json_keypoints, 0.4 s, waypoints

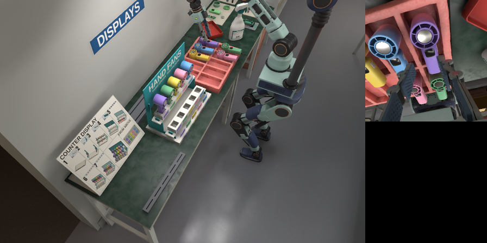R 533 -66 117, -43 0 -90, 1 -100 0, 45. Base. Camera -24 1387 1266, 27 -52 -81, -89 -45 0
{"arm": {"points": [584.4, -65.6, 225.6, 532.8, -33.4, 117.1, 533.3, -98.5, 117.1]}, "base": [0.0, 0.0, 0.000]}

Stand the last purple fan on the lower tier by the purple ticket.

{"arm": {"points": [585.3, -77.2, 223.2, 532.2, -46.5, 115.0, 532.9, -111.5, 115.8]}, "base": [0.0, -0.1, 0.000]}
